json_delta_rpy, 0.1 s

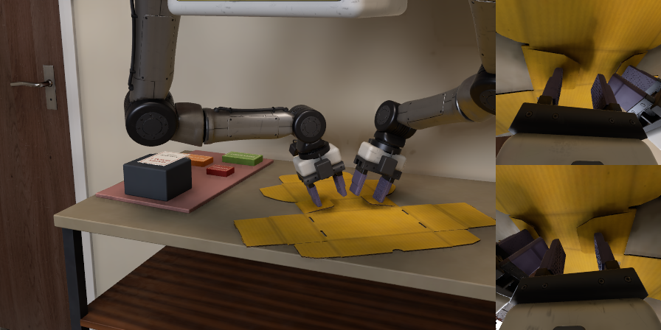R 441 30 32, -24 24 -94, 66 -67 -34, 50. L 377 96 33, 24 -24 -94, 66 -67 34, 50. Base. Camera -752 -427 451, 81 53 -27, 55 -84 0

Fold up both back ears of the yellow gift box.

{"right": {"position": {"x": 0.2, "y": -0.7, "z": 1.8}, "grip": 0.54}, "left": {"position": {"x": -0.5, "y": -0.5, "z": 2.8}}}
